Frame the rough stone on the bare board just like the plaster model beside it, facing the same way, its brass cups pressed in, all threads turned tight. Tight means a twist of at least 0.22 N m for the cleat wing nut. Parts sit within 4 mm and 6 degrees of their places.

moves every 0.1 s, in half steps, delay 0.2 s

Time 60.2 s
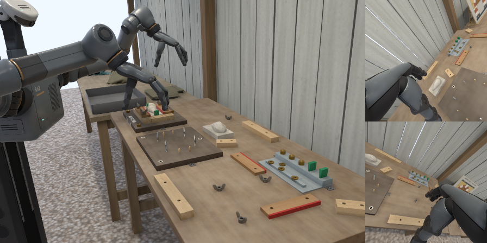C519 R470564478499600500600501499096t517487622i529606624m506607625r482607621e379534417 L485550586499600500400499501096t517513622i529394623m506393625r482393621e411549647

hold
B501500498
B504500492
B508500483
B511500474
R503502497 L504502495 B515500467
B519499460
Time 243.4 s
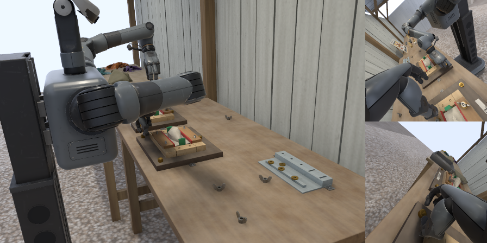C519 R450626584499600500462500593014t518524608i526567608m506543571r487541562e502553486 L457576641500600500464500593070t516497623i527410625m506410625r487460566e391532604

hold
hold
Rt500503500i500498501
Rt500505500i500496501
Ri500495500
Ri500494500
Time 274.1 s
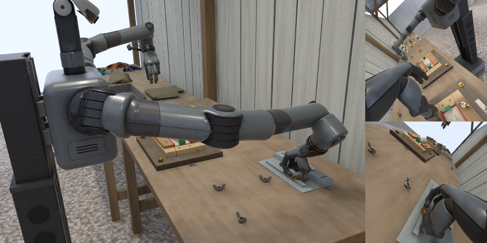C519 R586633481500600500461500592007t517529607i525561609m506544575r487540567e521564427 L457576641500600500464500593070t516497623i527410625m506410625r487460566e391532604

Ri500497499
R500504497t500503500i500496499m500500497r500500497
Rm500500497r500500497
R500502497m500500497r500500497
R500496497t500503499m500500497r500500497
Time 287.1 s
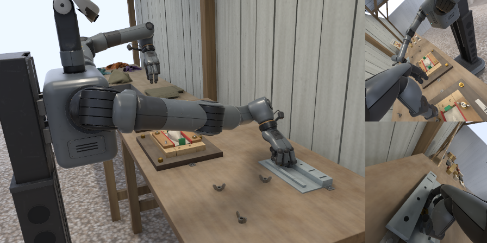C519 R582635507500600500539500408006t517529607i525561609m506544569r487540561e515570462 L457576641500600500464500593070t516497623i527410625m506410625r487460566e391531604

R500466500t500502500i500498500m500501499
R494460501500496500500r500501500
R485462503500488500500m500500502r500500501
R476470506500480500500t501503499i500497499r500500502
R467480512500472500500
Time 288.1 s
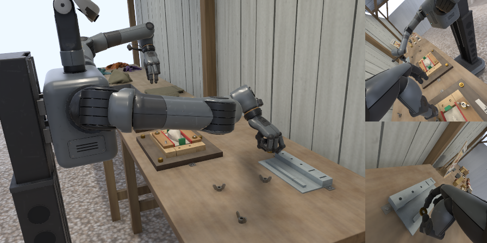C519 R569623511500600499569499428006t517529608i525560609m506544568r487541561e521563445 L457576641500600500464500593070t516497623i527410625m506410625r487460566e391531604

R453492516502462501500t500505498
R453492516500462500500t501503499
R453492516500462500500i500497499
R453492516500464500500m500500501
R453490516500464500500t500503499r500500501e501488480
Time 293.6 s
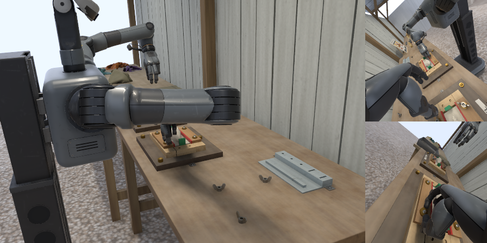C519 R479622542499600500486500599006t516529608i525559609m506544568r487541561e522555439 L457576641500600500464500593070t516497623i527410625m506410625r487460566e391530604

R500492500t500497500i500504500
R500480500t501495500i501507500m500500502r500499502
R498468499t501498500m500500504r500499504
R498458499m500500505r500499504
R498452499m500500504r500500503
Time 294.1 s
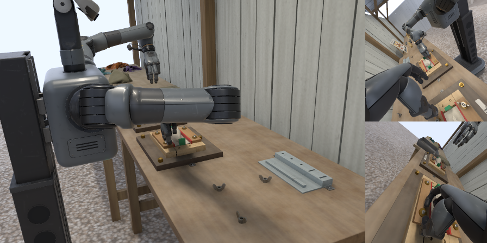C519 R479619542499600500487500599014t517524608i526566609m506544570r487541562e522553438 L457576641500600500464500593070t516497623i527410625m506410625r487460566e391530604

R500454500r500500502e498460499
R500464500
R500476500m500500501
R500488500
hold
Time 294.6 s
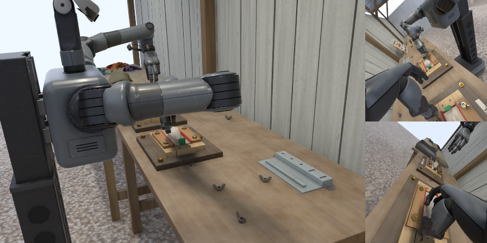C519 R479608542500600500487500599015t517524608i526568609m506544574r487540566e522545438 L457576641500600500464500593070t516497623i527410625m506410625r487460566e391531604

hold
hold
Rt500500501i500501502
Rt500494508i501509510m500501512
Rt500481514i502523515m500511531
Rt500471513i503530511m500540545
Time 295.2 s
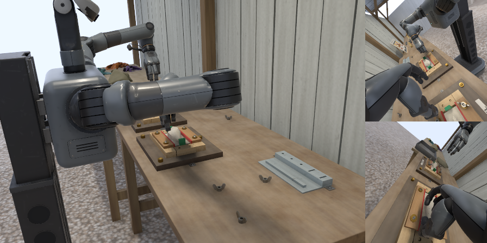C519 R479607542499600500487500599018t517523610i526571614m506543578r487540566e522544438 L457576641500600500464500593070t516497623i527410625m506410625r487460566e391531604

Rt500471506i502524504m500559535
Rm500546517
Rt500492498i501506498m500527501
Ri500503499
hold
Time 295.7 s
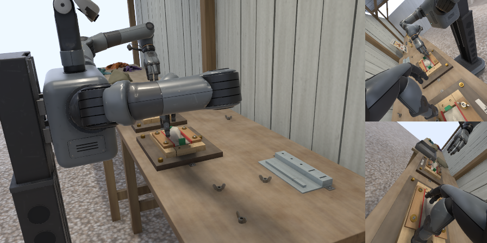C519 R479607542499600500487500599096t517489622i529604624m506603626r487540566e522544438 L457576641500600500464500593070t516497623i527410625m506410625r487460566e391531604

hold
R501498498t500509502i499492502m500497500
R507498495t500515502i499487502m500491501
R517496486500504500500t500517502i499485501m500487501
R532496474500506500500t500513500i499489500m500488500
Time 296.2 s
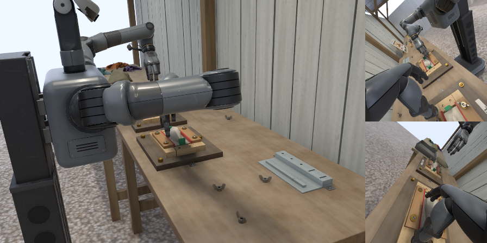C519 R480607542499600500487500599089t517495623i528599625m506603625r487540566e522544437 L457576641500600500464500593070t516497623i527410625m506410625r487460566e391531604

R552496463500510500500t500511500i499490500m500489500
R568496450500514500500i499490500m500489500
R580500442500514500500t500508500i499490500m500488500
R585502438498516499500t500505500i500496500m500490500
R587506437498516499500i500497500m500495500e476486425
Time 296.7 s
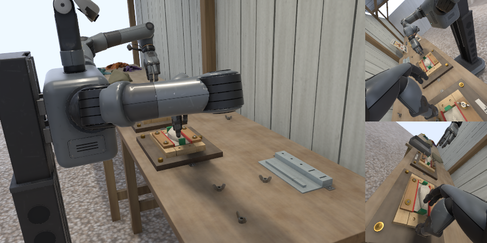C519 R495606531499600500497500600053t517512624i527580625m506584625r487540566e520543420 L457576641500600500464500593070t516497623i527410625m506410625r487460566e391531604

R584508440500516500500i500497500e474486431
R584512440500516500500t500505499i500495499m500498499r500500498e473492441
R585514438497516500500t500500499i500499500r500500501e474492447
R585516438498516499500t500499500i500502500m500499500r500500501e475496455
R585518438500518500500e475498458
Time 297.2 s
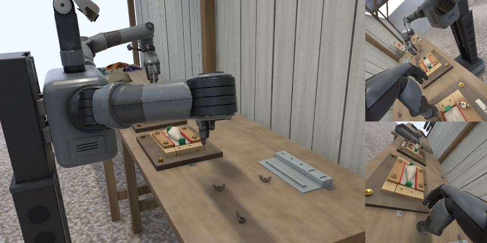C519 R518609514499600500512500599042t517518623i526575625m506577624r487540566e513540402 L457576641500600500464500593070t516497623i527410625m506410625r487460566e391531604

R584522440500518500500e478500466
R581524440498516499500
R581526440498516499500
R583528441500516500500
R580530444500514500500
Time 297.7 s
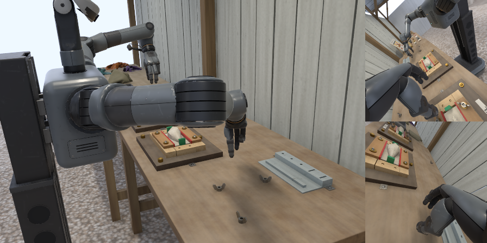C519 R542615497500600500528500596045t517516624i526578625m506577625r487540567e507540393 L457576641500600500464500593070t516497623i527410625m506410625r487460566e391531604

R572530448500514500500
R559524458500512500500
R543518468498508499500
R525512482500506497500
R512506492
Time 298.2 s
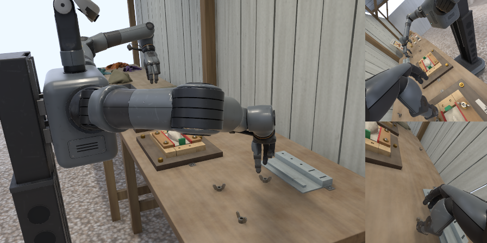C519 R560622484499600500539500592045t517516624i526578625m506577625r487540567e506543391 L457576641500600500464500593070t516497623i527410625m506410625r487460566e391531604

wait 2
R500500500
hold
Rt500503500i500497500m500497500
R500502500t500505500i500495500m500495500
R500506500t500505500i499494500m500495500
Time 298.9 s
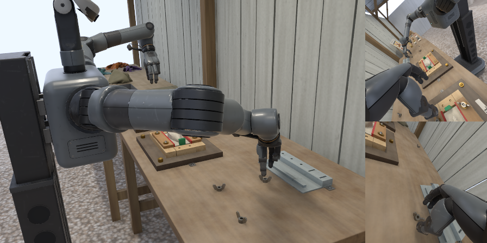C519 R561623483500600500541500591044t517516624i526577625m506576625r487540567e506543391 L457576641500600500464500593070t516497623i527410625m506410625r487460566e391531604

R500516500500500503500t500505500i499494500m500495500e505498507
R500524500t500504500i499494500m500495500
R500528500t500504500i499494500m500495500
R500532500t500504500i499494500m500495500
R500528500t500504500i499494500m500495500
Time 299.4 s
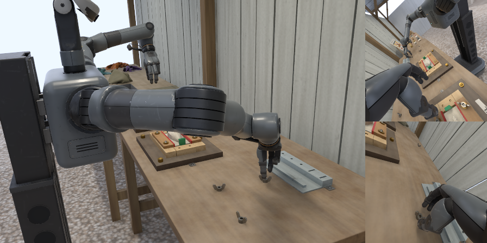C519 R561628483499600500541500591028t517523624i525567625m506568625r487540567e507544392 L457576641500600500464500593070t516497623i527410625m506410625r487460566e391531604

R500522500t500505500i499494500m500495500
R500514500t500505500i499494500m500495500
R500506500t500505500i499493500m500495500
Rt500506500i499493500m500495500
Rt500506500i499493499m500495500
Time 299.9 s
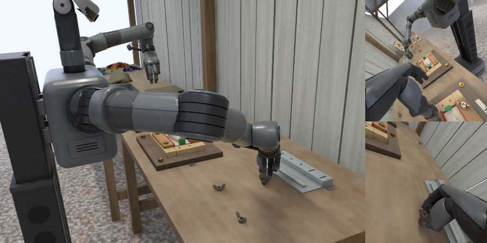C519 R561632483499600500541500591014t517528624i524558625m506560625r487540567e508546393 L457576641500600500464500593070t516497623i527410625m506410625r487460566e391531604

Rt500501500i500498499m500494500
Rt501505499i500496499m500499499
Rt501510497i499493498m500497498r500500498
Rt501515496i499491497m500495497r500500497
R500504497t502516495i499491496m500494497r500500497
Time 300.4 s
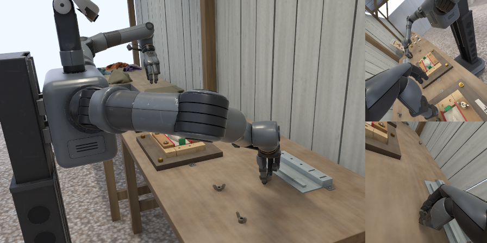C519 R561632483499600500541500591009t517530624i524555626m506557625r487540566e508546393 L457576641500600500464500593070t516497623i527410625m506410625r487460566e391531604

R500500497r500500497
R496490502500498500500r500500497
R491476511500496500500t502514496i499491497r500500497
R478468529500490500500
R462468546500486500500r500500497
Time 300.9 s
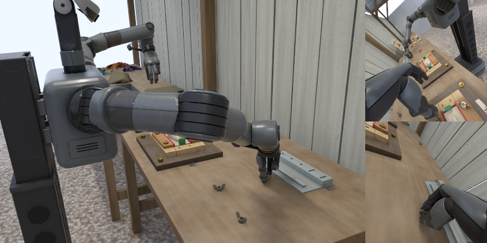C519 R560630484499600500539500592007t516532624i524555625m506557625r487540561e508545393 L457576641500600500464500593070t516497623i527410625m506410625r487460566e391531604

R450470563500480500500
R443472572500476500500e520494532
R440476575500476500500r500501498e522494536
R439476574500476500500e522496539
R440474575500476500500e523496545
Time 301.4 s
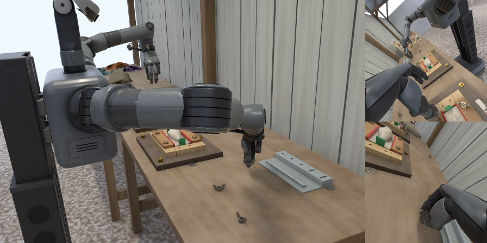C519 R547622501499600500521500598007t516532624i524555625m506557625r487540558e512544399 L457576641500600500464500593070t516497623i527410625m506410625r487460566e391531604

R440474575500476500500r500502499e523496550
R439476577500476500500
R439478577500474500500
R439482574502476501500
R440480575502476501500
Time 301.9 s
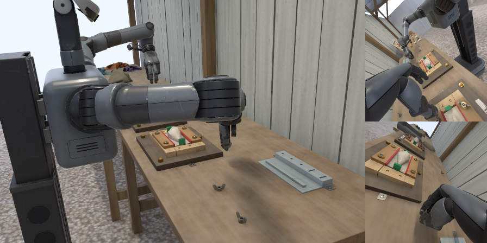C519 R530616522499600499497501600007t516532624i524555625m506557625r486543556e518543414 L457576641500600500464500593070t516497623i527410625m506410625r487460566e391531604

R439480577500476500500e515498572
R439484577500474500500e511498574
R441490574500476500500e507504576
R444494568500478500500e503508575
R455498554503482500500e500508560
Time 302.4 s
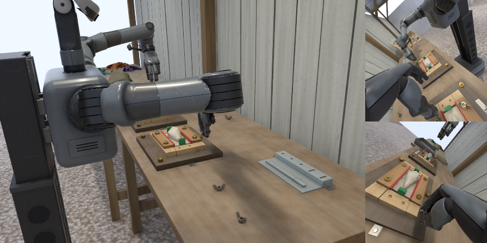C519 R514612543499600499474501597007t516532624i524555625m506557625r486543556e522544433 L457576641500600500464500593070t516497623i527410625m506410625r487460566e391531604

R469506537503488500500
R485506518500494500500
R495504506500498500500
hold
hold
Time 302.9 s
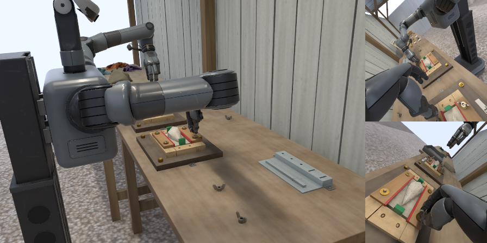C519 R506612552499600499464501593007t516532624i524555625m506557625r486543556e521546444 L457576641500600500464500593070t516497623i527410625m506410625r487460566e391531604

R500500500
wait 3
R498502499502500501500
R498504499504500501500
R499508502504500501500
R499510502
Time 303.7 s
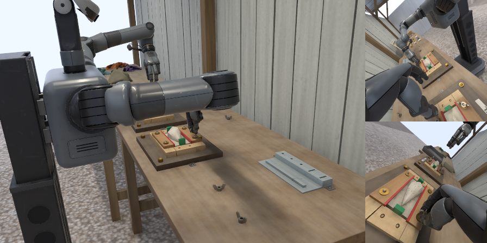C519 R506613552499600501464499593007t516532624i524555625m506557625r486543556e521547443 L457576641500600500464500593070t516497623i527410625m506410625r487460566e391531604

R500512500502500501500
R500512500
R500510500
R500506500
hold
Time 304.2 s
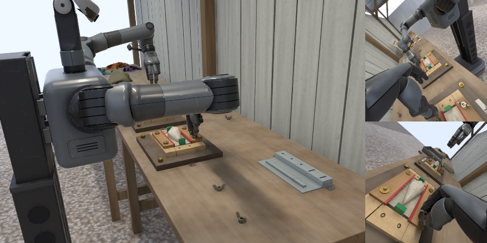C519 R506616552498600502465497593007t516532624i524554625m506556624r486543556e522549443 L457576641500600500464500593070t516497623i527410625m506410625r487460566e391531604

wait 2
R502502501t503515496m500494497
R500496500
R500490500
R500484500t503512496i499493497m500495497
R500480500t503514496i499492497m500494497
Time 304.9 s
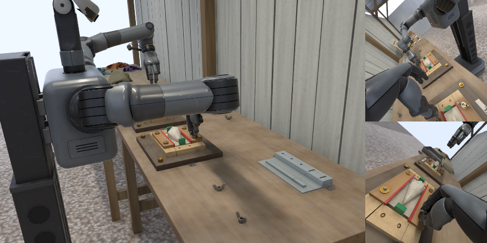C519 R506616552498600502465497593007t516532624i524554625m506556624r486543556e522548443 L457576641500600500464500593070t516497623i527410625m506410625r487460566e391531604

R500482500i499491497
R500494497t500508497
Rt500505498i500495498
Rm500496499
hold
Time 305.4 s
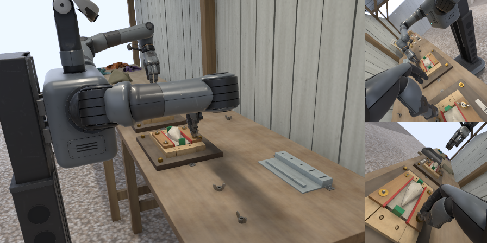C519 R506612553498600502464497593000t517541621i524550624m506554623r486543556e522547442 L457576641500600500464500593070t516497623i527410625m506410625r487460566e391531604

Rt501506498
hold
Rt501503499i500497499m500499499r500500501
Rt501492502i501509502m500509501r500498504
R501500498t501480502i502520501m500520501r500500506
Rt500477502i502523501m500522501r500498508
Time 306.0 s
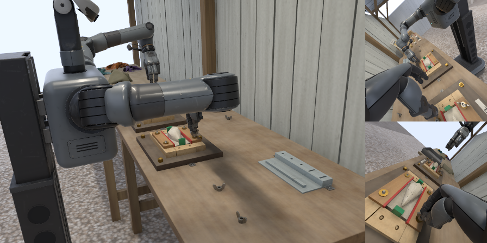C519 R506612553498600502464497593000t516541621i524551624m506554623r486543557e522547442 L457576641500600500464500593070t516497623i527410625m506410625r487460566e391531604

Rt500483501i502518499r500499507
R498496499
R498492499
R498484499
R501478493i500501500
